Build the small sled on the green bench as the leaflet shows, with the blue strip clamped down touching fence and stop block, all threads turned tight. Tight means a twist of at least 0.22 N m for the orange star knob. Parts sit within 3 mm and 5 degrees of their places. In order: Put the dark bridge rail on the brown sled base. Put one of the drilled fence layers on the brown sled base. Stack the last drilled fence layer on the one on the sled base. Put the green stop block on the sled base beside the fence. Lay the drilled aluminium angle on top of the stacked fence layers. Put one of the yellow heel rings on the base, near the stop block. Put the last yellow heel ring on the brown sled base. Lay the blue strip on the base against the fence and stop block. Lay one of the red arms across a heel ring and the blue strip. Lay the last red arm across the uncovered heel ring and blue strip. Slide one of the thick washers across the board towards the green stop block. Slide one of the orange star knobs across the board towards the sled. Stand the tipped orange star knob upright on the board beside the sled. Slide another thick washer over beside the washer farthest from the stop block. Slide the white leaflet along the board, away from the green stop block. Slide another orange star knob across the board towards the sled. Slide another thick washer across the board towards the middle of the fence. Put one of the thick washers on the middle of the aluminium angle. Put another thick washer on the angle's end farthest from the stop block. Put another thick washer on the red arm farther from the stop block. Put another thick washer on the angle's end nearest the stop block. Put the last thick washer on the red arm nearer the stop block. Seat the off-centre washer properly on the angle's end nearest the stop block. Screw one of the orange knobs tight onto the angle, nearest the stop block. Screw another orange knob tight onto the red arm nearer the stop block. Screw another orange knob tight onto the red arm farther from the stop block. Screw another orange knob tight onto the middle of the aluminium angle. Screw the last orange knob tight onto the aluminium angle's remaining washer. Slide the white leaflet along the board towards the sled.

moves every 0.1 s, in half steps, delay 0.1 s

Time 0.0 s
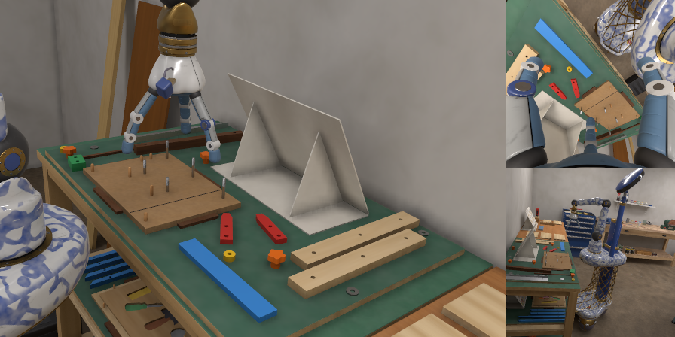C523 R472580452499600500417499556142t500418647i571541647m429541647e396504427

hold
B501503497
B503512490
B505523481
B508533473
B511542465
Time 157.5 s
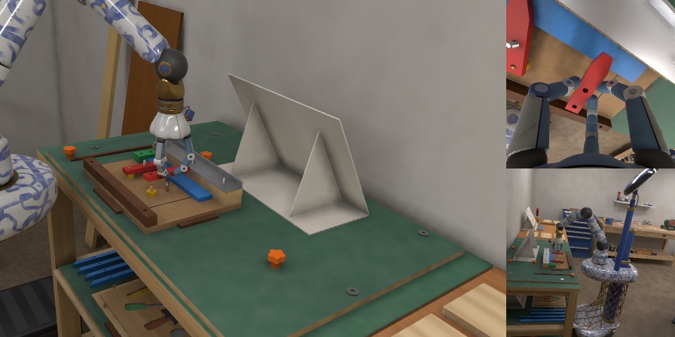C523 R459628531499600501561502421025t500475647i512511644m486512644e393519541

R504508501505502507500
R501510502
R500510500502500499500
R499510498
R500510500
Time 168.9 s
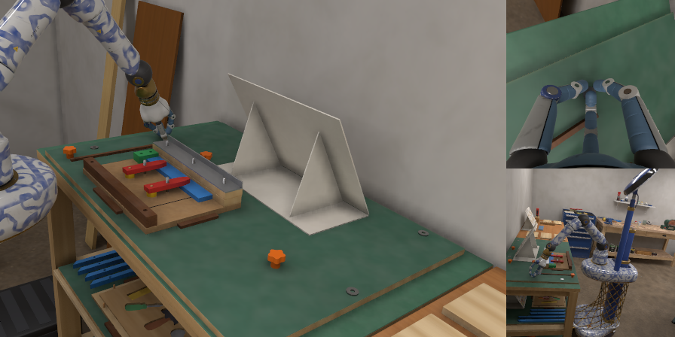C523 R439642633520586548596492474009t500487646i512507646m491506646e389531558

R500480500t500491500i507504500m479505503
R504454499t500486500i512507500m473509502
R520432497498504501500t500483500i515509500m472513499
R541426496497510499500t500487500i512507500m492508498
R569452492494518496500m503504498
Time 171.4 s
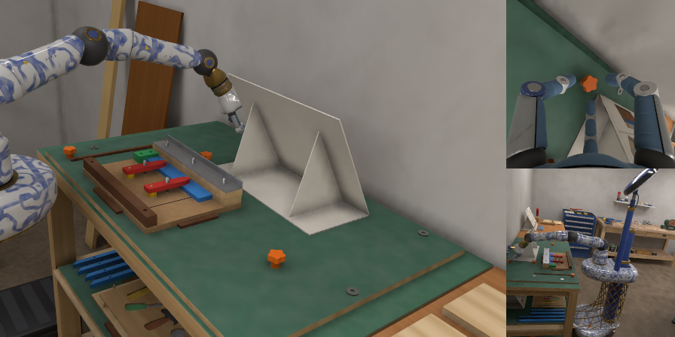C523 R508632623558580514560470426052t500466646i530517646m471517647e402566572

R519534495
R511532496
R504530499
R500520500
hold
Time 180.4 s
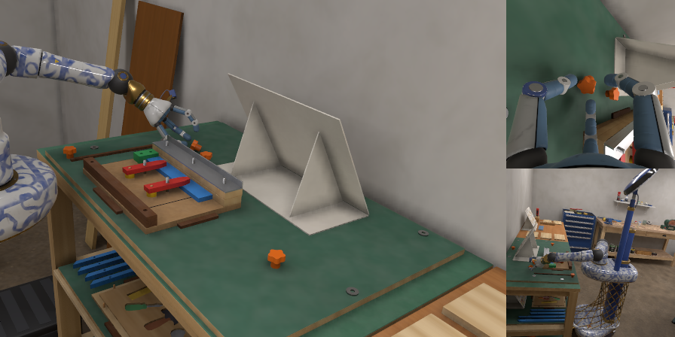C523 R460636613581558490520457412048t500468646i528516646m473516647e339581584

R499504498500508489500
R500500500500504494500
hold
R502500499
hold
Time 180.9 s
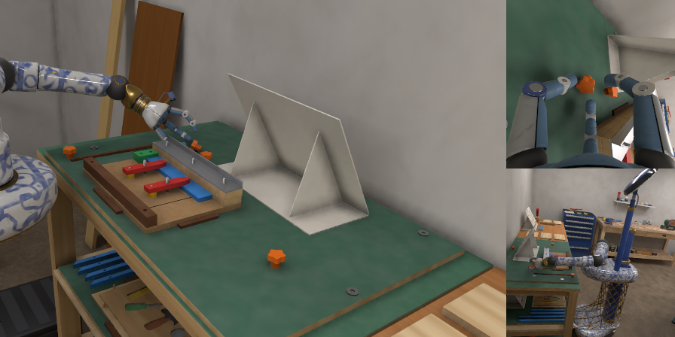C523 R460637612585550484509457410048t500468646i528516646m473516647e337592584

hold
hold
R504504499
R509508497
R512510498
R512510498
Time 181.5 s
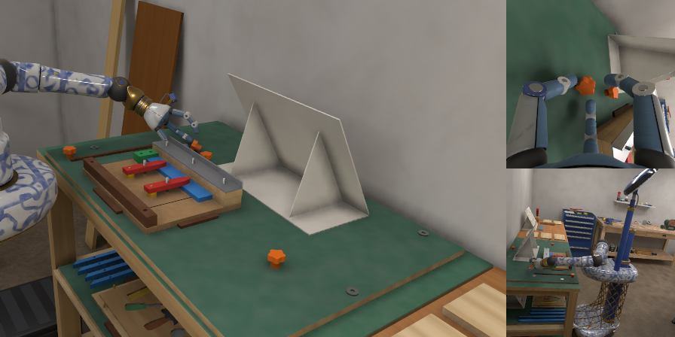C523 R461638612585550484509456410048t500468646i528516646m473516647e338592584

R510510498
R509508497
R506504498
R502502499
hold
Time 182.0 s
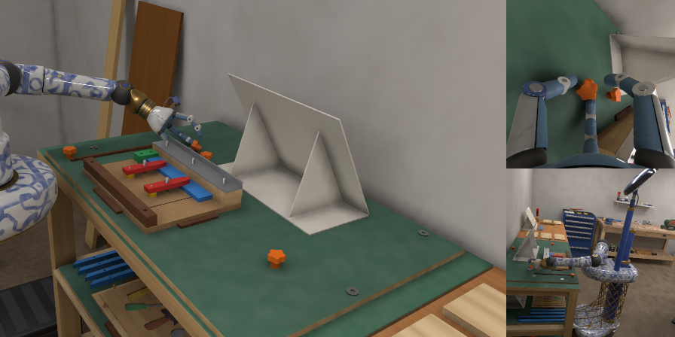C523 R464640612585550484509456410048t500468646i528516646m473516647e340594584

Rt500502500i498499500m503498500
Rt500508500i493496500m508495500
Rt500512500i490494500m511494500
Rt500512500i490494500m511494500
Rt500506500i492496500m502499499
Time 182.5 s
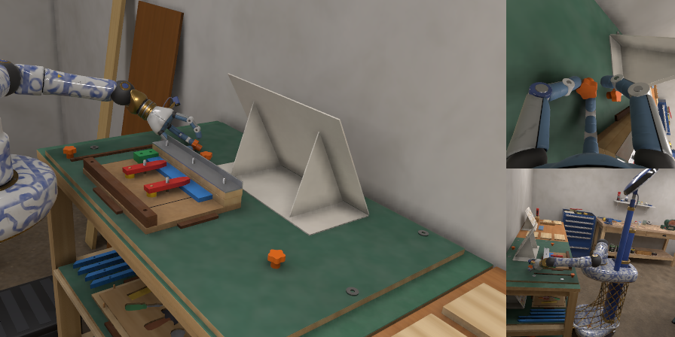C523 R464640612585550484509456410033t500476647i521512647m479513647e340594584

Rt500501498i498499498m504495496
Rt500504497i496498497m509491494
Rt500503497i499499497m508492495
Ri499500499m506494497
R500500500t500505498
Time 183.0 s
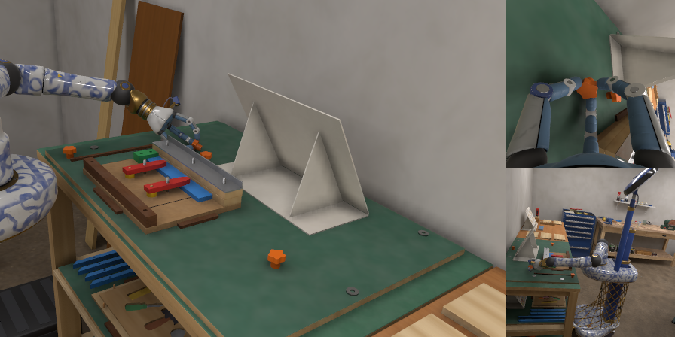C523 R464640612585550484509456410028t500476646i517509645m481512646e340594584

R500502500i499501500m505495498
R498502501
R498502501
Ri499500500m505493497
hold
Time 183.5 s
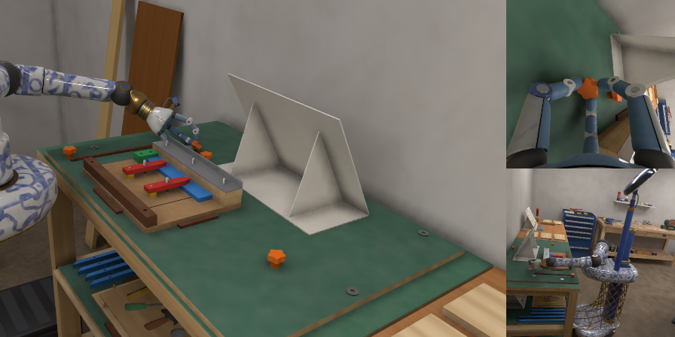C523 R463641612585550484509456410029t500476646i517510645m481513646e340594584

hold
R499476498
R499448498i499499500m505493497
R497420497t500506498
R494406496499498503500
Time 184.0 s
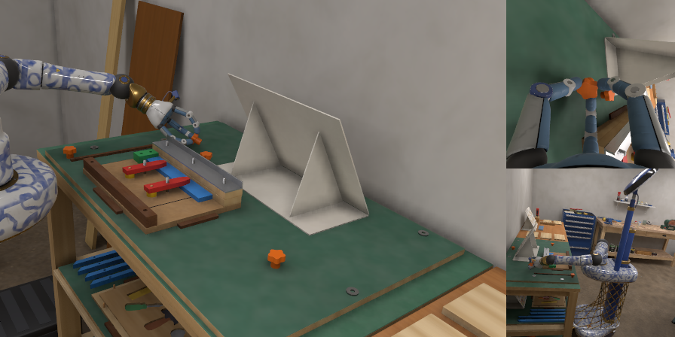C523 R463634612585550485509457410029t500476646i517510645m480512646e339591584

R483414487491494512500i499499499m506492497
R466436478483488523500i498498499
R459460475473480536500t500507497m507491496
R459478475468474546500
R456490472467468550500t500508497
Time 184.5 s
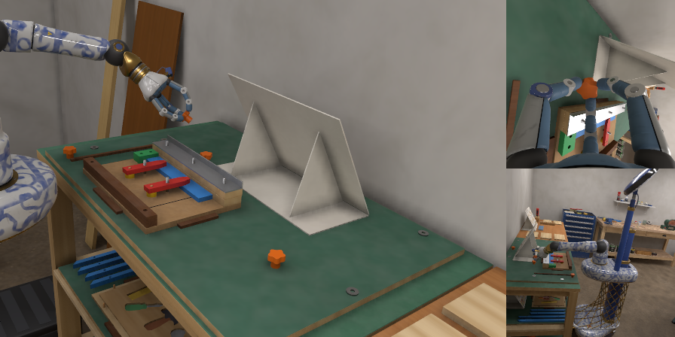C523 R456617608578561486525449418028t500476646i517510645m480512646e337566581

R452496468470464551500
R447500466472460551500
R445502467474458552500
R445504467479456552500e548422451
R446502469483454553500e550432450
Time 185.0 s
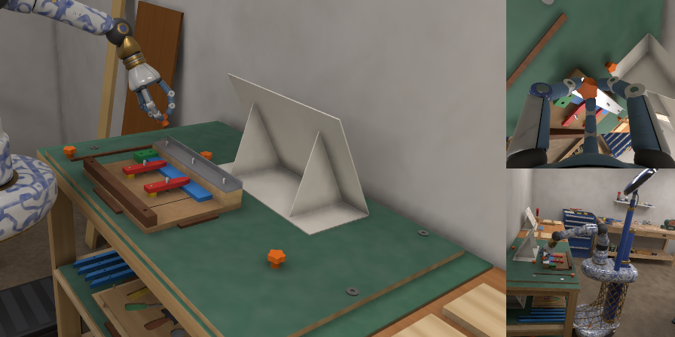C523 R441617599545589488576455454028t500477646i517510645m480512646e345537569

R445502467487452552500
R445504467491452550500
R448504468496452548500
R450504469500454547500
R459502476501464538500
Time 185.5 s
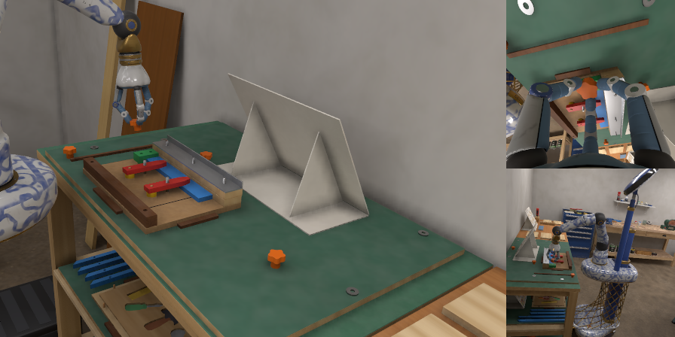C523 R425618590508599491600492497028t500477646i517510645m480512646e358522556

R472502482501474527500i500499500
R486502490501486515500
hold
R500500500t500506498i502500500m505493497
hold
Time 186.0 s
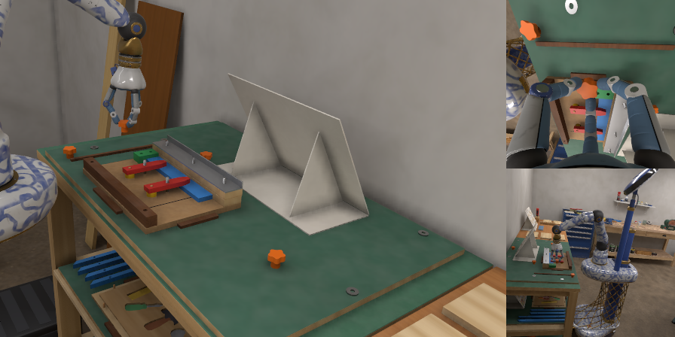C523 R420618587493599492599508514028t500477646i517510645m480512646e365518551

hold
Ri497499499 B500496500
B500490500
B500483500
Ri499500500m506493497 B500476500
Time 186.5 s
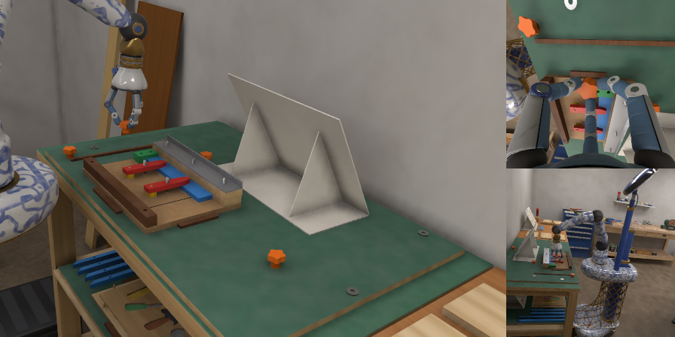C523 R422618585493599492599508514029t500477646i517510645m480512646e366519550

B500470500
B500463500
B500457500
B500452500
B500448500
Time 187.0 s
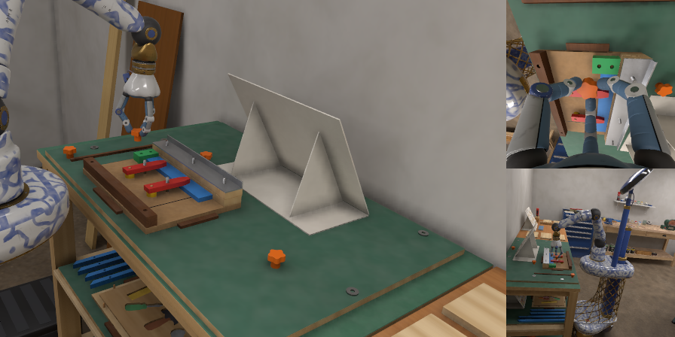C523 R433618570493599492599508514029t500477646i518510645m480512646e377519536

B500444500
Ri498499499 B500440499
Rt500507498m507492497 B500437499
Rt500507497 B501436500
Rm507492496 B501436500
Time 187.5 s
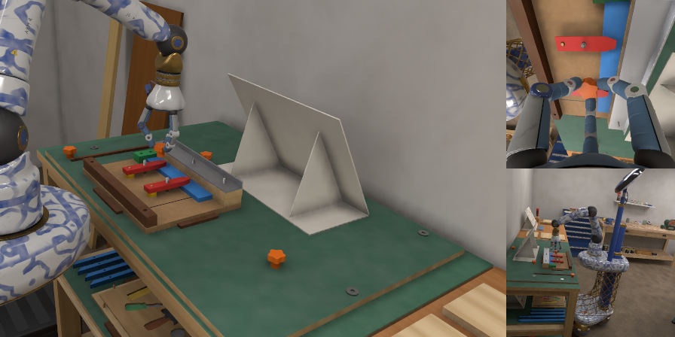C523 R453618545492599492599509513028t500477646i517510645m480512646e396519512

B500435500
B500436500
B500438500
B500440500
B500443500
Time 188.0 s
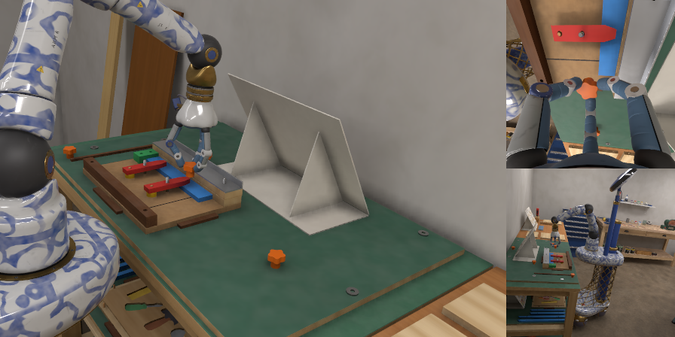C523 R474618518492599492599509513028t500477646i517510645m480512646e417519485

B500448500
B500452500
B500457499
Ri498498499 B500463499
B500469500
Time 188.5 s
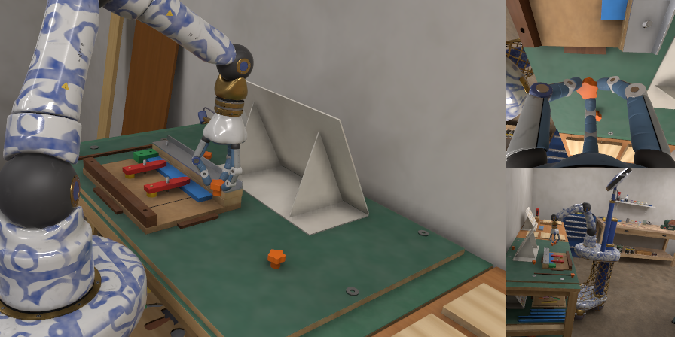C523 R490618497492599492599509513028t500477646i517510645m480512646e434519463

B500476500
B500483500
Rt500505498i500499499m505494497 B500490500
hold
hold
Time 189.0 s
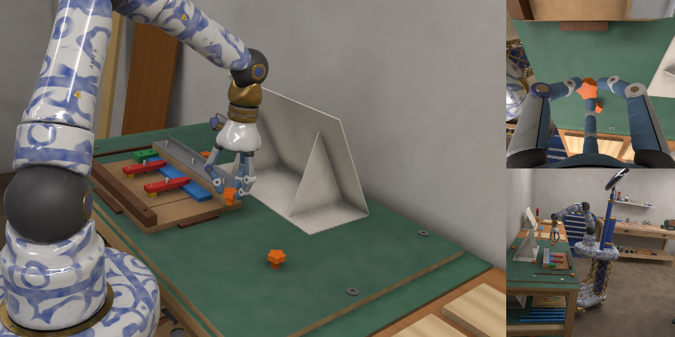C523 R496618490492599492599509513029t500476646i518509645m480512646e441519454

hold
hold
R498520501
R494544502
R493562505
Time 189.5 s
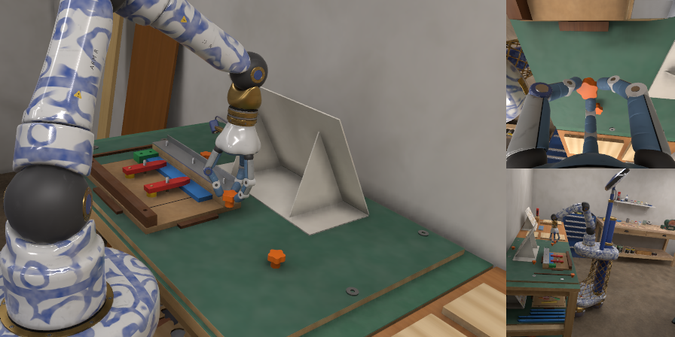C523 R496621490492599492599509513029t500476646i518509644m480512646e441519455

R493570505
R493560505t500507497i498498499m507492496
R496540501t500508497i496498499m508492496
R497518499
Ri497498499
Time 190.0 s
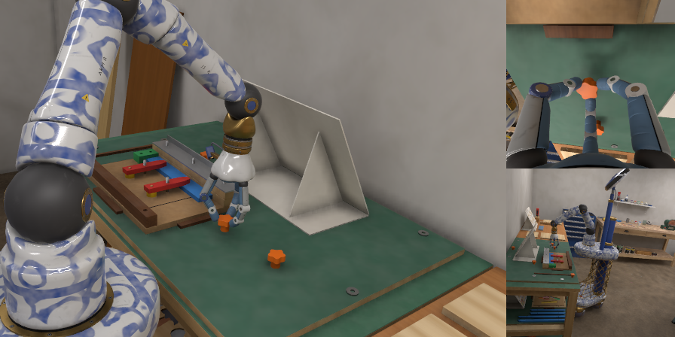C523 R494636491492599492599509513028t500477646i517509644m480512646e443525461

R500500500t500505499i501500500m505494498
hold
R500500500t500506498
hold
Ri497500500m506494497
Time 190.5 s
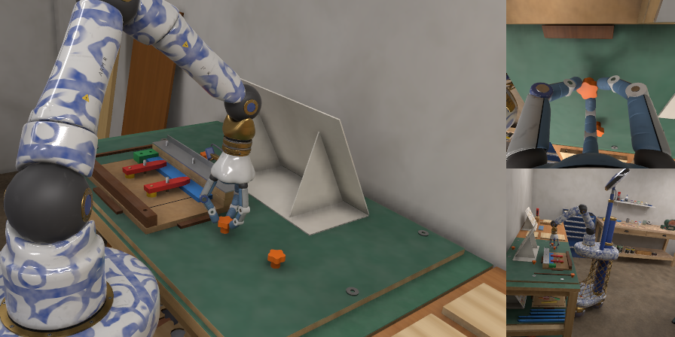C523 R494636491492599492599509513029t500477646i518509645m480512647e443525462

hold
Ri499500500m506493497
R500502500
R500506500
R500510500
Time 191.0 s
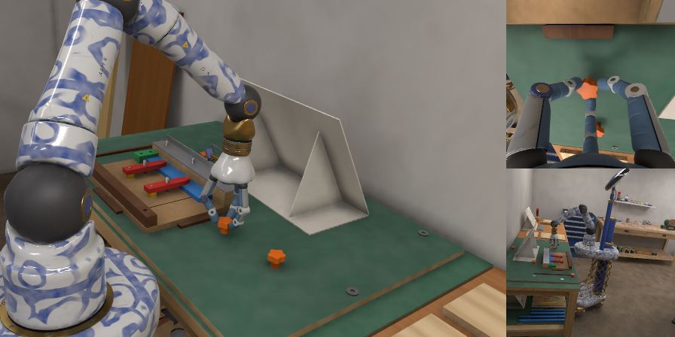C523 R494636491492599492599509513029t500477646i518510645m480512647e443525462

R500510500
R500508500i499499499
R500508500
R500508500i498499499m507492497
R500508500
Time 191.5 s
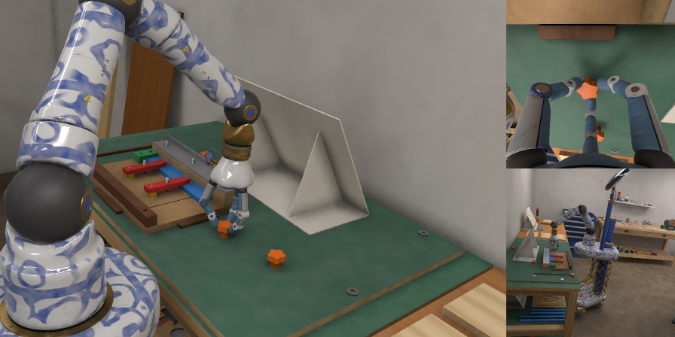C523 R494639491492599492599509513028t500477646i518509644m480512646e444526463

R500498500t500507497i497498499m508492496
hold
hold
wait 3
R501500497t500504499i499499499m504495498
Rt500501500i499500500m501500500
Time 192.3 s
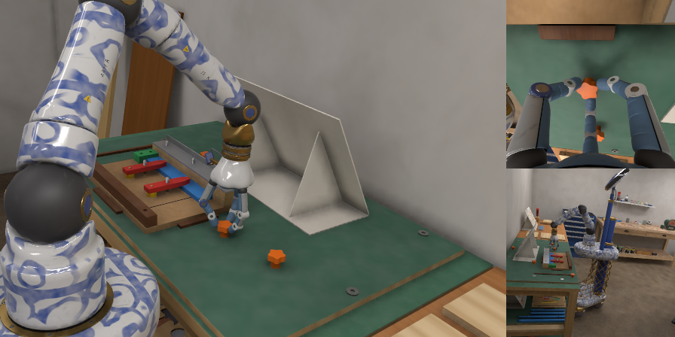C523 R494639491492599492599509513028t500477646i517509644m480512646e444526463

Rt500499500i501501500m499500500
Rt500499500i502501500m499501500
Rt500498500i502501500m498501500
Rt500497500i503502500m497501500
Rt500494500i506504501m494503500
Rt500496500i506504502m495502500
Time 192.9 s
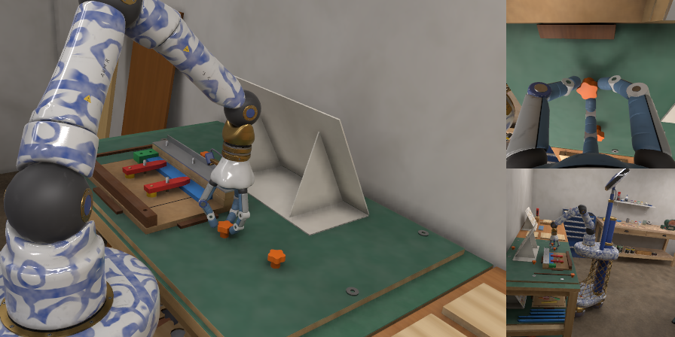C523 R494639491492599492599509513034t500474646i519510645m478513647e444526463

Rt500497500i505504502
Ri503502501
Ri502501500
hold
Ri501501500
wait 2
R500472500
